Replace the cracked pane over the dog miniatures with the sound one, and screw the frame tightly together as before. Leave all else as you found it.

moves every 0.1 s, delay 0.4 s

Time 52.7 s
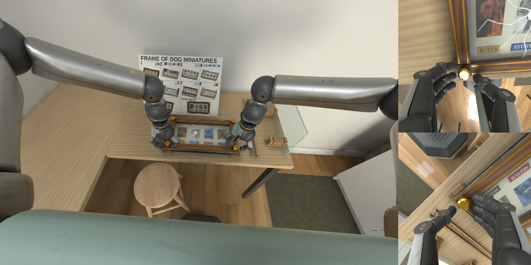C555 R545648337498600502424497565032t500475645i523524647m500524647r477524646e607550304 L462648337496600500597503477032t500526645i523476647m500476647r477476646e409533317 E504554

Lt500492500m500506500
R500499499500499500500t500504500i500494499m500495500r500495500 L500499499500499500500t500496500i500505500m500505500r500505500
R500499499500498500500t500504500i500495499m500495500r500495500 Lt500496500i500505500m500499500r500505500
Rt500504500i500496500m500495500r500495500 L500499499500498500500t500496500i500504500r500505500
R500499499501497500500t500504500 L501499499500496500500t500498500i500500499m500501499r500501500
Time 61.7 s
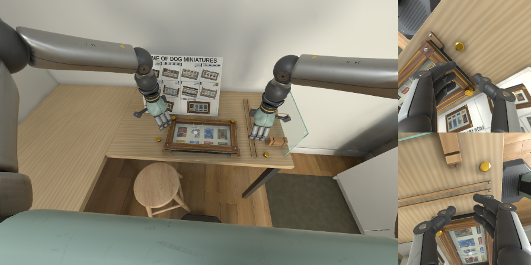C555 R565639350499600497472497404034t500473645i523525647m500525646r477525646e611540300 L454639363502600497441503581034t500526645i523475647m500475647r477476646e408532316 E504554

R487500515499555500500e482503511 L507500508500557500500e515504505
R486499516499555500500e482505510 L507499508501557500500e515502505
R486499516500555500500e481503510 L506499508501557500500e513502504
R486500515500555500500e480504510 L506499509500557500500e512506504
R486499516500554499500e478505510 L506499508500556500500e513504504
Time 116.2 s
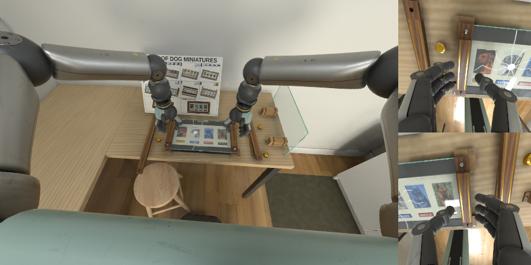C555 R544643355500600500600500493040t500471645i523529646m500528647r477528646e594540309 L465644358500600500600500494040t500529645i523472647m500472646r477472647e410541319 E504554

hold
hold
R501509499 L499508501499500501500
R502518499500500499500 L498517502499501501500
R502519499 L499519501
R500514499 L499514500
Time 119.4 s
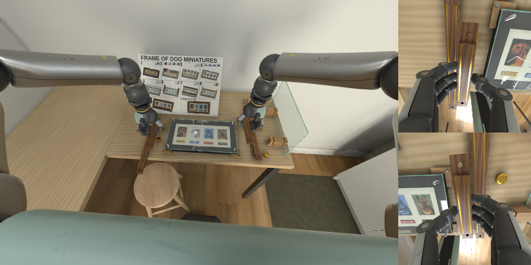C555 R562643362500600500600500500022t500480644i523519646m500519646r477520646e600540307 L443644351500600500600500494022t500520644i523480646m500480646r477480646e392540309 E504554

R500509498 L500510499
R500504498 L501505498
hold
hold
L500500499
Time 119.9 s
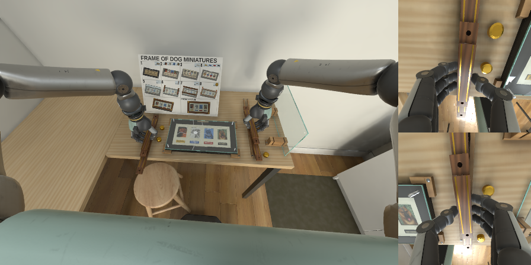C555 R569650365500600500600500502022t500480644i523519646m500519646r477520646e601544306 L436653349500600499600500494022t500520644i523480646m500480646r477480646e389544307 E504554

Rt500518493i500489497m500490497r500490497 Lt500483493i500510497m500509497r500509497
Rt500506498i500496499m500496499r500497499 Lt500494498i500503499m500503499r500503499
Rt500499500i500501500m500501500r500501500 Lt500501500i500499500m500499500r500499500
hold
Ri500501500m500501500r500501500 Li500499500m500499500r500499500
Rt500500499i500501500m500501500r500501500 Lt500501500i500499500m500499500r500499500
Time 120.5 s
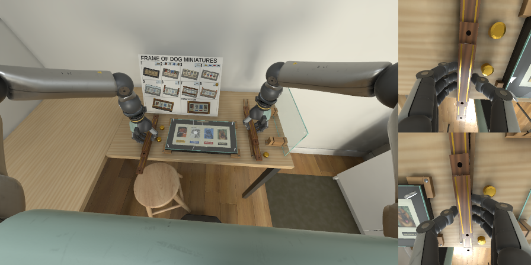C555 R569651366500600500600500502022t500479644i523519647m500520646r477520646e601544307 L437654349500600499600500494023t500521644i523480646m500480646r477480646e389545307 E504554

R500498499t500497500i500503500m500503500r500503500 L500498499t500503500i500497500m500497500r500497500
R500490499 L500493499t500507500i500493500m500493500r500494500
R501480499t500497500 L500486499t500511500i500491500m500491500r500491500
R501471499i500502500m500502500 L500480499t500512500i500489500m500489500r500489500
R500469499500502500500r500501500 L501476499t500512500i500489500m500489500r500488500
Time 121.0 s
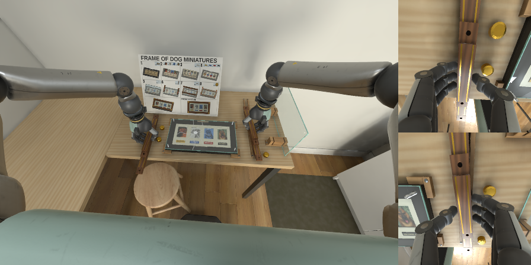C555 R569651365500600500600500502027t500477644i523522647m500522647r477522646e601544307 L437655349500600499600500494027t500523645i523478647m500478646r477478646e389545307 E504554

R500475499499512500500t500499501 L504474499t500512500i500488500m500488500r500488500
R501482499499523500500 L509476497500498499500t500512500i500488500m500488500r500488500
R501484500500532500500 L517483495502493496500t500513500i500488500m500488500r500488500
R500482500500538500500t500499500 L525490493503487494500t500513500i500488500m500488500r500488500e498498498
R500479499499544499500e497492500 L532495490504484492500t500513500i500488500m500488500r500488500
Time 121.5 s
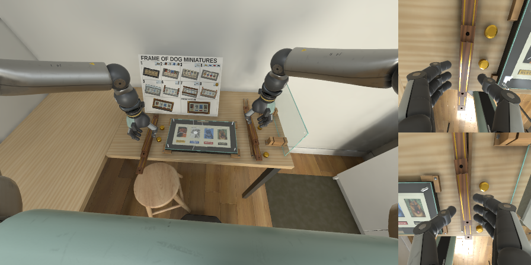C555 R569638366500600501600500499033t500474644i523525647m500525647r477525647e603538305 L437645349500600500600500494054t500536645i523464647m500464647r477464647e388542306 E504554

R501477499499547499500e494484500 L536497490504484491500t500511500i500490500m500490500r500490500
R501476499499548500500e495483499 L537498489504483491500
R502478498499549500500e497486498 L538499489504483491500
R505480499500549500500e499488497 L539499489504483491500
R509481499501548501500e503488494 L538498489505483491500
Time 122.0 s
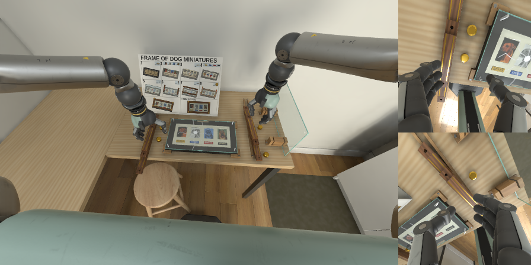C555 R569628366500600500576500434035t500473645i523525647m500525647r477525647e604536304 L450639346509599506599490514090t500554645i523446647m500446647r477446647e386539304 E504554

R513480498504548506500e521493483 L538499489504484491500
R517480497509546510500e539502472 L538498489504484491500
R522482496512546511500e545509465 L538499488504483492500
R525483497513546511500e541512464 L539498488505483491500
R525484497512546512500e535512464 L538499489504483491500
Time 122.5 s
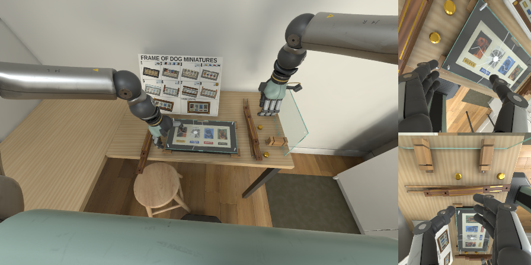C555 R572617366499600502493502400035t500473645i523525647m500525647r477525647e605527301 L471638341522596519586472542099t500559645i523442647m500442647r477442647e389543307 E504554

R524484497512545512500 L536499490504484491500
R522485498511542510500 L535500489504484492500
R519487497509537509500 L533500490504486493500
R515490498508531508500 L528502492502491495500
R511492498507523506500 L522503494501496498500
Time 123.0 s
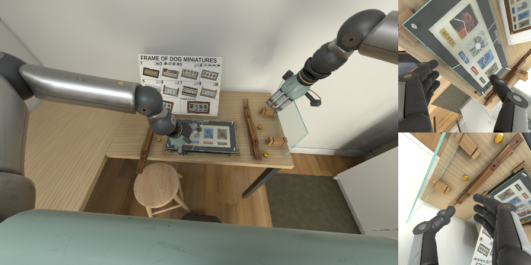C555 R584608365491595531418511444035t500473645i523525647m500525647r477525647e626530282 L492638337528590534563456564100t500559645i523442647m500442647r477442647e400547315 E504554

R507494498504516504500 L518503494
R504496499502511502500 L514503495
R501497499 L507501497
R499498499501501500500
L499499499
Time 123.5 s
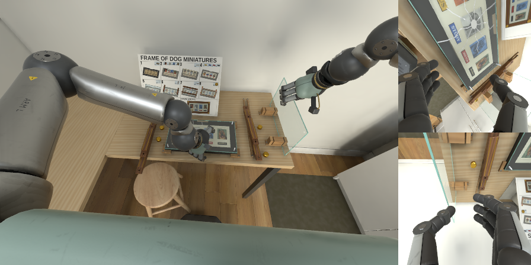C555 R593602365501587548400501500035t500473645i523525647m500525647r477525647e635535270 L508639333529585544547448571100t500559645i523442647m500442647r477442647e419551323 E504554

hold
hold
hold
hold
R498499499
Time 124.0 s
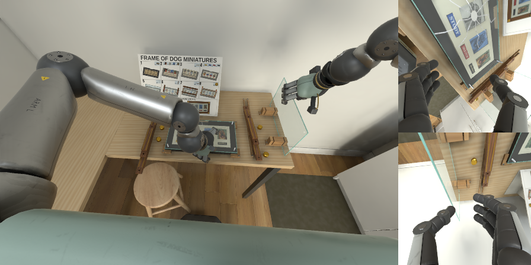C555 R595602365503587550400500507035t500473645i523525647m500525647r477525647e635535270 L511640332529585544547447571100t500559645i523442647m500442647r477442647e425552324 E504554

L498499499
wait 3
R507502498500500499500e501498498 L498509503e498505499
R516504497 L497518507e494511499
R519506497500500499500 L497521508
R518509497 L497519508501499499500
R511513499500500499500 L498512509
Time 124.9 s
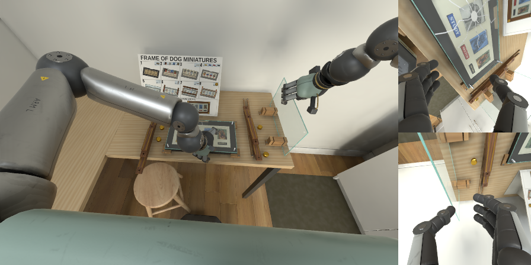C555 R594602365503587550400500507035t500473645i523525647m500525647r477525647e635535270 L511640332529585544547447571100t500559645i523442647m500442647r477442647e424552324 E504554

R503517501 L499505510
R500520502 L499501508
R499520502 L499500506
R499517501 L500499504i500501500
R499513500 L499499503
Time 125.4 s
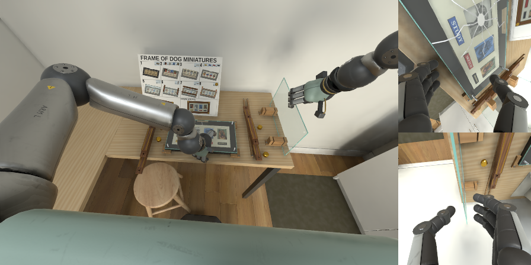C555 R603607364504587549400501507035t500473645i523525647m500525647r477525647e638538265 L510649337529585545546447571100t500559645i523442647m500442647r477442647e421559323 E504554

R499507500 Li500504500
hold
Li500506501
L499499501i500506501
hold
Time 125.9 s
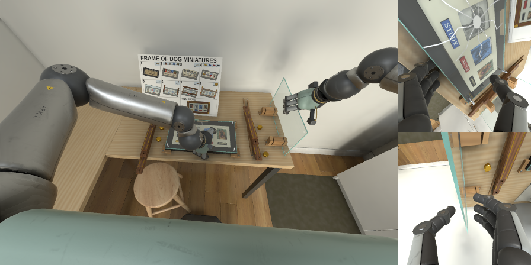C555 R604617366505587549400502507035t500473645i523525647m500525647r477525647e637541267 L510650340529585544546447571100t500559645i523439646m500442647r477442647e421559323 E504554

R499499499 L499498501502501499500i500507502
L498496500
L498495500503500498500i500508502
L498494499505500497500i500508501
L498494498506501497500
L498493498506501496500i500509501
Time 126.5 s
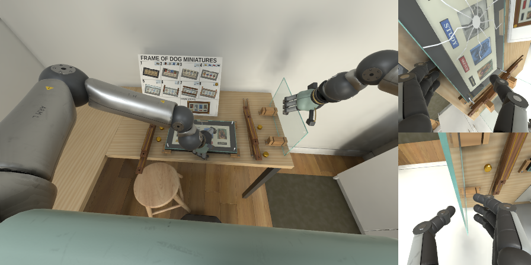C555 R604618366505587550400502507035t500473645i523525647m500525647r477525647e638542267 L510649340530584545546446571100t500560645i523440646m500442647r477442647e420559323 E504554

L497493498507500495500
L497493497509500495500i500510501
L497494497509500495500i500509501
L497494497509500495500i500509501
L497494497509501495500
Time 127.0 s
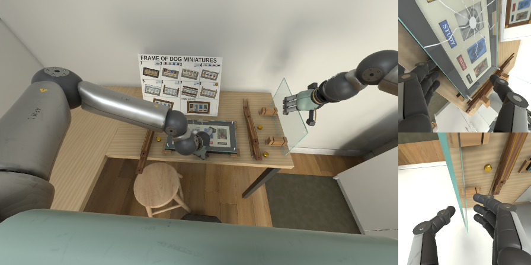C555 R604618366505587549400502507035t500473645i523525647m500525647r477525647e638542267 L509647339535579551543438566100t500560645i523440646m500442647r477442647e416560322 E504554

L497494496508501494500
L498494496508501494500
L497495498507500496500e503495502
L496496500505500498500e503499502
L498497500502500499500i500505501
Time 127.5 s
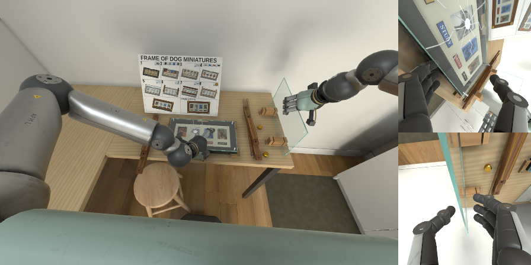C555 R604618366505587549400502507035t500473645i523525647m500525647r477525647e638542267 L508644338542566562536425555100t500560645i523443647m500442647r477442647e409562319 E504554

Li500503501
L499499499
L499499498501500499500i500502501
L499497498503500497500i500501500e507500503
L498495498506500496500i500501500e513505504
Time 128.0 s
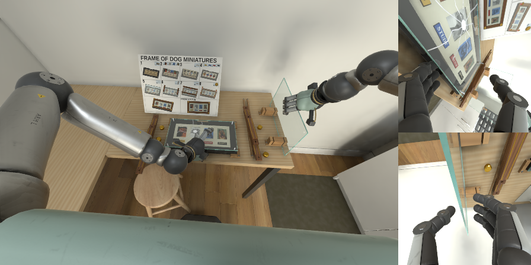C555 R604618366505587549400502507035t500473645i523525647m500525647r477525647e638542267 L508643337545559567532419549100t500560645i523446647m500442647r477442647e409561319 E504554

L496495501507500496500i500500499e512511503
L494495506507500495500e506514500
L492495509507500495500i500501500e499516497
L491495510507500496500i500501501e494515495
L492496510507500496500e491514494
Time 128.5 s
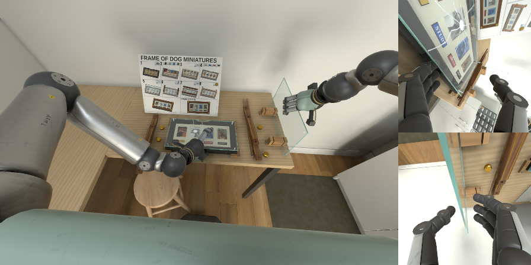C555 R604618366505587549400502507035t500473645i523525647m500525647r477525647e638542267 L507641337547552571529415544100t500560645i523444647m500442647r477442647e413563320 E504554

L493496511507500496500e490514493
L495497508505500497500
L497499502i500501500
hold
hold
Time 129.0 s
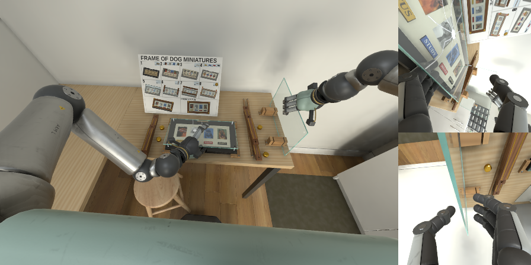C555 R604618366505587550400502507035t500473645i523525647m500525647r477525647e638542267 L504639342551541576522409534100t500559645i523442647m500442647r477442647e411569318 E504554

Ri500499500m500499500 L499499499
Rt500504500i500496500m500496500r500496500 Lt500496500i500499500m500503500r500503500e497502498
Rt500505500i500494500m500495500r500495500 Lt500495500m500504500r500504500e494505496
Rm500495500r500495500 Lm500504500r500504500e492505495
Rt500505500i500494500m500495500r500495500 Lt500497500m500504500r500504500e490506494
Rt500505500i500494500m500495500r500495500 Lt500498500m500504500r500505500
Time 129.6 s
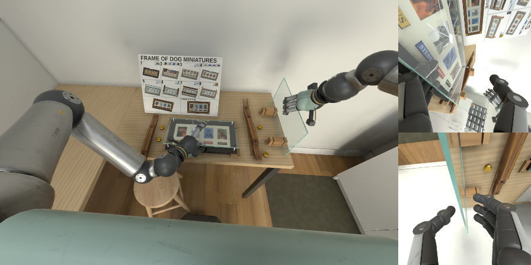C555 R604618366505587549400502507035t500473645i523525647m500525647r477525647e638542267 L503639344552537577520407531100t500559645i523442647m500442647r477442647e409572317 E504554

Rt500505500i500494500m500495500r500495500 L499499499500500500500t500498500m500504500e495504496
Rt500505500i500494500m500495500r500495500 Lt500498500m500505500r500505500e492506494
Rt500505500i500494500m500495500r500495500 Lt500497500m500505500r500505500e492505494
Rt500505500i500494500m500495500r500495500 L499499498m500505500r500505500e494505495
Rt500505500i500494500m500494500r500495500 Lt500497500m500500499r500505500e495505495
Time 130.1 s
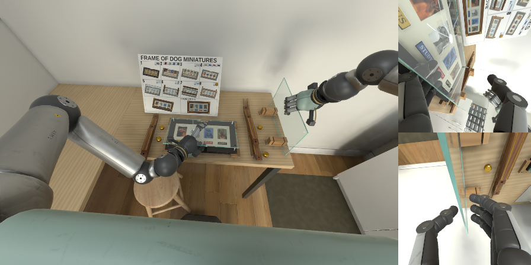C555 R604618366505587549400502507021t500479645i523517647m500518647r477518647e638542267 L503639344551537577520407531090t500555645i523441647m500448647r477448647e406574315 E504554

Rt500505500i500494500m500494500r500495500 Lt500497500m500499500r500505500
Rt500505500m500494500r500495500 Lt500497500m500499500r500499500e494504495
Rt500505500m500495500r500495500 Lt500497500r500499500
Rt500506497i500495497m500497498r500497498 Lt500497500e494506494
Rt500519489i500487493m500490494r500491495
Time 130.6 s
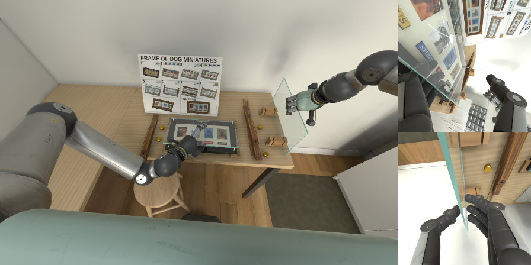C555 R604618366505587549400502507007t500486645i523508647m500511647r477511647e638542267 L503639344551537577521407531082t500552645i523441647m500452647r477454647e402578312 E504554

Rt500530480i500481490m500484491r500485492 Lt500498500e494505494
Rt500532478i500480489m500482490r500484491
Ri500479489m500482491r500484492 Le495506494
Lt500499500
Le496505495
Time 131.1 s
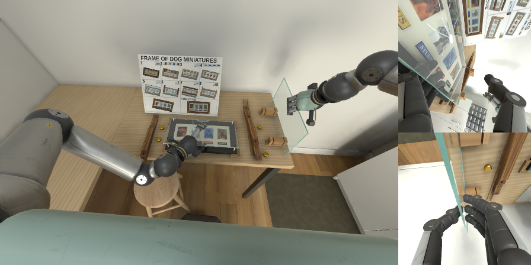C555 R604618366505587549400502507000t500490644i523505647m500506646r477506646e638542267 L503639344551537577520407531080t500548645i523441647m500451646r477453647e400581309 E504554

Lt500504500e495506494
Lt500494500i500505501m500505500r500505500
Lt500479498i500513501m500513500r500512499e496505494
Lt500465493i500520501m500520499r500520498
L499499499t500467491i500519500m500519498r500518498
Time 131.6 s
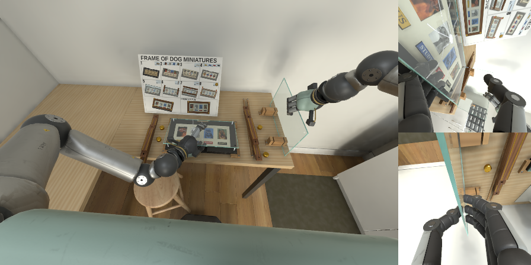C555 R604618366505587549400501507000t500491644i523505646m500505646r477505645e638542267 L503639344551537577521407531079t500547645i523441647m500451646r477453647e397584306 E504554

Lt500468487i500524496m500525495r500525495
Lt500475490i500524495m500525495r500524495
Lt500482493i500520495m500522495r500521495
Lt500488496i500515496m500518496r500516497
Lt500491498i500510498m500515497r500512498
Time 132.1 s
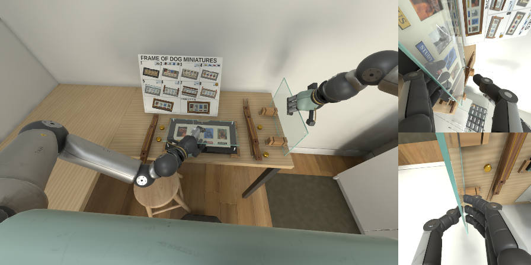C555 R604618366505587549400501507000t500491644i523505646m500505646r477505645e638542267 L503639344551537577521407531030t500516639i523462648m500469645r477472645e395586303 E504554

Li500508499m500513497r500510498
R499497499 Lt500488494i500509498m500514495r500511496
L500499499t500485492i500510497m500516494r500513495
Lt500484491i500512496m500518493r500515494
hold
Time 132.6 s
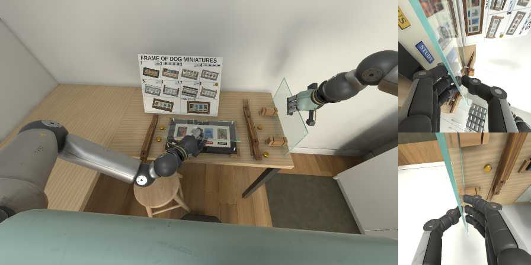C555 R604618366505587549400501507000t500491644i523505646m500505646r477505645e638542267 L503639344551538577521407531000t500501635i523481644m500486644r477490643e395586303 E504554

L500498500t500483490i500513496m500519493r500516494
L500495500m500520492
L500491499501500499500t500482489r500517493
L499486499
L499481499
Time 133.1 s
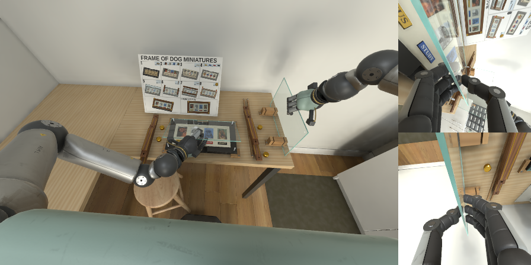C555 R604618366505587549400501507000t500491644i523505646m500505646r477505645e638542267 L503639343551538577521408532000t500501637i523481645m500486646r477491645e395586303 E504554

L499479498
L500479498
R500498498 L500483498
L499492499
hold
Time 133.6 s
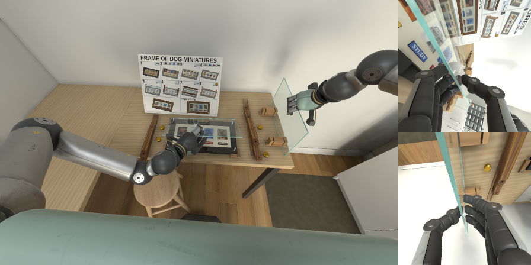C555 R604618365505587549400501507000t500491644i523505646m500505646r477505645e638541267 L502633343552538577520407532000t500501638i523480646m500486646r477492645e394584303 E504554

hold
hold
hold
L487500499501500500500
L474501499502500501500
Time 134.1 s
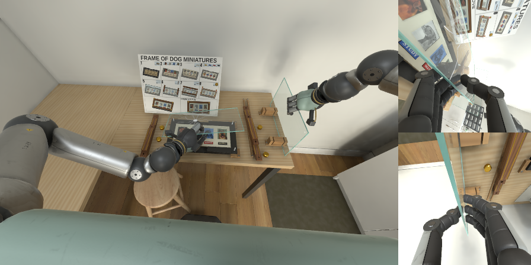C555 R604618365504587549400501507000t500491644i523505646m500505646r477505645e638542267 L503627343552537577520407532000t500500637i523480646m500487646r477492645e392581304 E504554

L461501499e464488473
L452502500502501501500t500483487r500515492e456485461
L446503501502501501500e457479457
L445503500502501501500e460477453
L446502501503501502500e465480450
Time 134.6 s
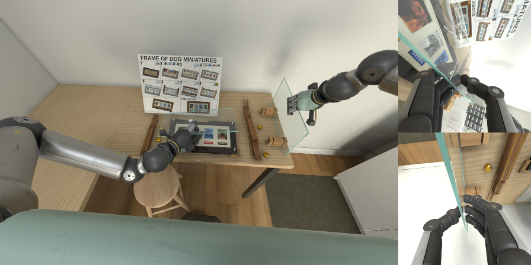C555 R604618365504587549400501507000t500491644i523505646m500505646r477505645e638542267 L495628343552537577521407530000t500500637i523480646m500487646r477492645e387579300 E504554

L445503501
L445503501502501501500
L445502501502501502500
L445503501503500502500
L446503501503500502500
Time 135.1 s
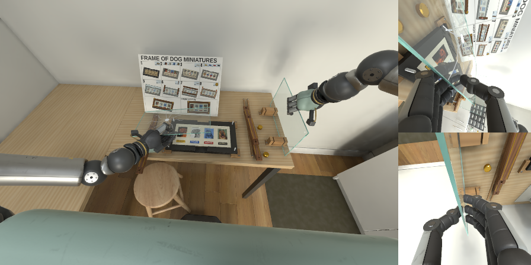C555 R604618366505587549400501507000t500491644i523505646m500505646r477505645e638542267 L463630344552536578524407527000t500499637i523480646m500487646r477492645e362567270 E504554

L446503501502501502500
L446502502502501501500
L447502501502501501500
Ri500478488r500485493 L446503501502500502500
L446503501502500502500
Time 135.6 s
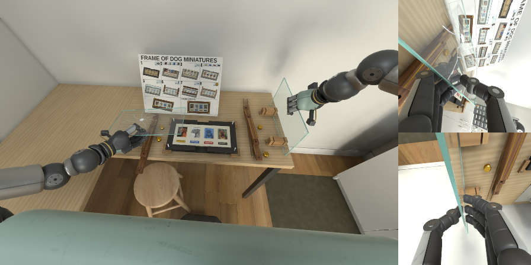C555 R604618366505587549400501507000t500491644i523505646m500505646r477505645e638542267 L433632345552535578528407524000t500499637i523480646m500487646r477492645e356557248 E504554

L447502501503501502500i500514495m500521490
L447502501e501500492
L449503501502500501500
L458507501501500502500
L471512501
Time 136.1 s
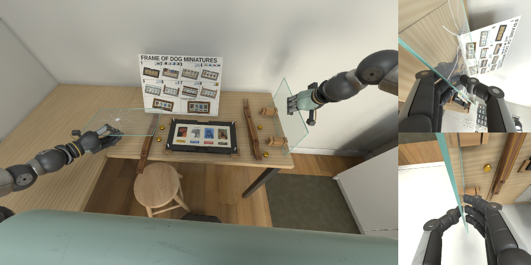C555 R604618366505587549400502507000t500491644i523505646m500505646r477506646e638542267 L406634346552535578530407521000t500499636i523480646m500487646r477492645e355553240 E504554

L484517502497500501500
L495520502495500500500
L500517501496500500500
L501514500497499501500
L500510499498499501500
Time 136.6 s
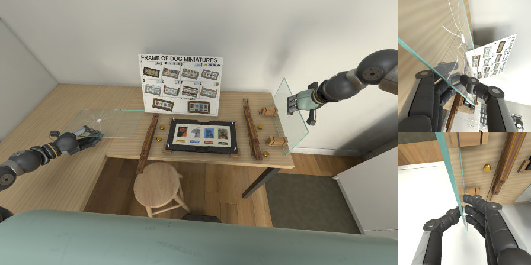C555 R604617366505587549400502507000t500491644i523505646m500505646r477506646e638541267 L383639347552536578532408521000t500499636i523480646m500487646r477492645e355554240 E504554

L500506499499500500500
L501502499
L501500499500500500500
hold
hold
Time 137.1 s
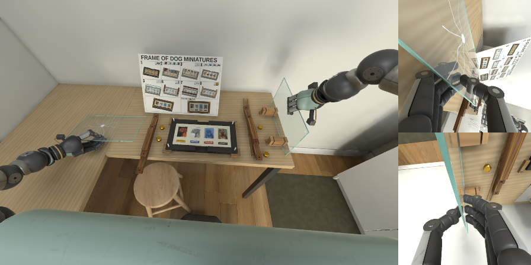C555 R604617366505587549400502507000t500491644i523505646m500505646r477506646e638541267 L383648347551542575533410528000t500499636i523480646m500487646r477492645e355556246 E504554

hold
hold
L502498500i500513496r500515492
hold
hold
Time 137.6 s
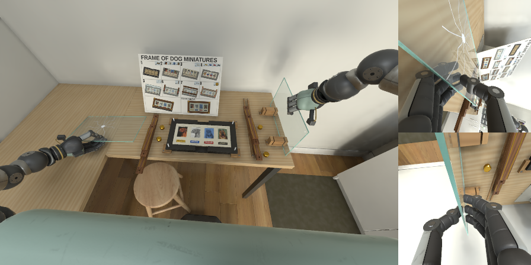C555 R604617366505587549400502507000t500491644i523505646m500505646r477506646e638541267 L383649348551542575533410528000t500499636i523480646m500487646r477492645e356557247 E504554

hold
R501493499 Lt500491494i500507498m500511495r500508496
R501488499e499494501 L501498499500500500500t500499500i500501500m500501500r500501500
R500486499e499491500 L501498500497499501500t500501500i500499500m500499500r500499500
R500486498 L501498499493498502500
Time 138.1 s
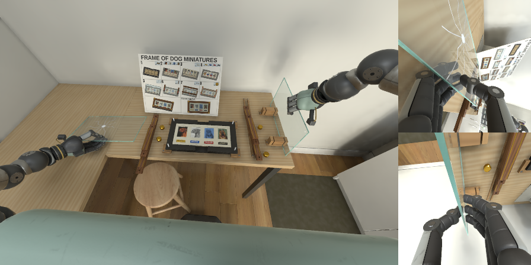C555 R604617366505587549400502507000t500491644i523505646m500505646r477506646e638541267 L383649348551542575533410528000t500499636i523480646m500487646r477493645e356557247 E504554

R501486498 L501497499492497502500t500501499i500499499m500500499r500501499
R501485499 L502496498492498502500t500501500i500499500m500500499r500501499
R501483499 L502497498491498502500t500506501i500495500m500496499r500496499
R500481499 L501497499491497502500t500518506i500492501m500491500r500487500
R500482499 L502497499492497502500t500523506i500489500m500487500r500481500
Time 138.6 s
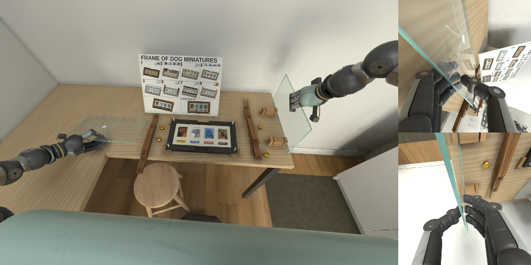C555 R604612366505587549400501507000t500491644i523505646m500505646r477506646e638539267 L383649348549548573533413535000t500501637i523478647m500484647r477489646e355556245 E504554

R500482499t500530480r500483491 L502498499492498503500t500521506m500489500r500482500
R500488499 L501501499492499504500i500496500m500492500r500487500
L501504498491500505500t500508502i500499500r500498500
R501499499 L502506497490500506500t500505501m500501500r500504501
L503506497491500507500m500503500
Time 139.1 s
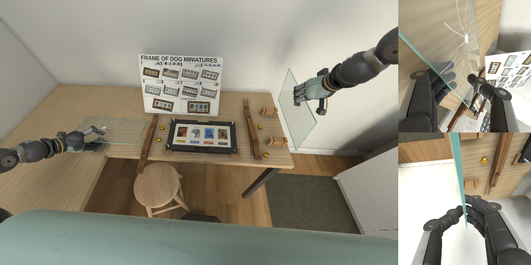C555 R604603366505587549400502507000t500491643i523504646m500505646r477507646e638536266 L384648348544561566534421550027t500518642i523469647m500473647r477474646e355553241 E504554

L503505496491500507500
L502505495490500506500m500502500
L501503495491500506500
L501502495492500506500m500501500
L501501494493500505500m500502500
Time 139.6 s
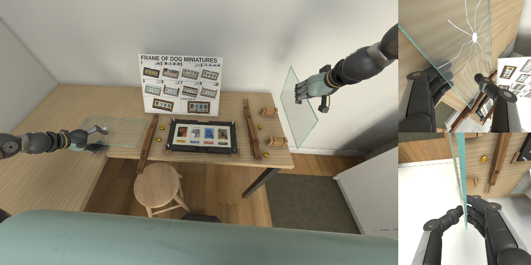C555 R604601366505587549400502507000t500491643i523504646m500505646r477507646e638536266 L385652346536575555542434563041t500529645i523466647m500470647r477471647e355553243 E504554

L501500494494500504500
L501500494496500503500m500501500
L501499494498500502500i500501500
L500499493
L500499492
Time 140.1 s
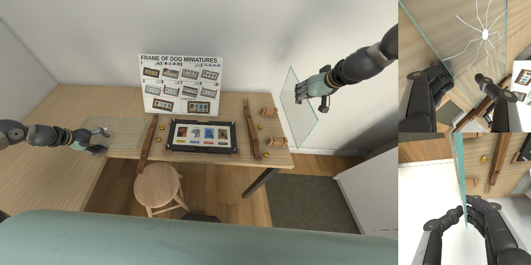C555 R604601366505587549400502507000t500491643i523504646m500505646r477507646e638536266 L385654344528586543547449572040t500529645i523466647m500472647r477472647e355554248 E504554

L500497490
Ri500480489r500482490 L500496490
L499497494i500501500
Li500502500
L500499499i500503500
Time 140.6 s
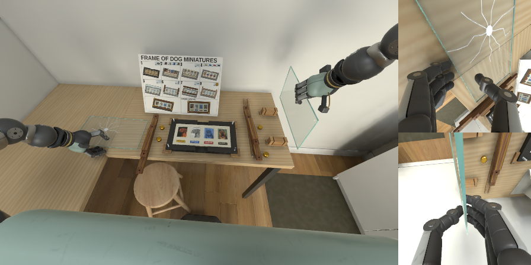C555 R604601366505587549400502507000t500491643i523504646m500505646r477507646e638536266 L385654340526588540548452573039t500529645i523467647m500472647r477472647e355553247 E504554

Li500503500
Li500503500
Li500503500
hold
R501499499
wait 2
